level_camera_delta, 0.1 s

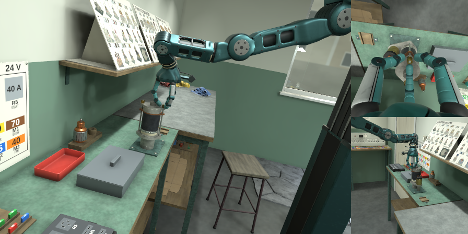R -2 247 916, 0 100 0, -55 0 -84, 22, tips 0 -20 152, 18 10 152, -16 9 152. Base. Camera 462, 6 31 95, 98 -18 0

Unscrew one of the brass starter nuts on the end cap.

R500502500500508500502t500500500i499500500m498501501 B500500500
